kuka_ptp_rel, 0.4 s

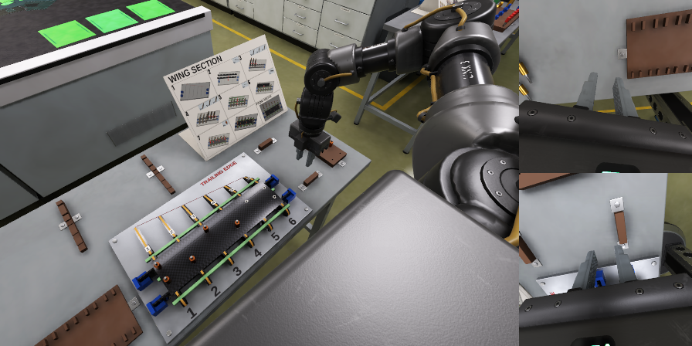R joints 95 67 -120 108 -66 -5 35, 416 -477 933, -1 0 -100, -100 -7 1, 28. L joints 95 72 -111 123 -76 -7 -57, 371 448 973, 0 0 -100, -29 -96 0, 26. Torso joints 831. Base. Camera 108 -47 1519, 48 -39 -79, -63 -78 0

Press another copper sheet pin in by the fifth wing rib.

R: PTP_REL {A1 1.19, A2 3.04, A3 -2.88, A4 -16.98, A5 2.03, A6 7.15, A7 -18.53}
L: PTP_REL {A1 0.07, A2 0.02, A3 0.03, A4 0.04, A5 -0.07, A6 0.06, A7 0.02}
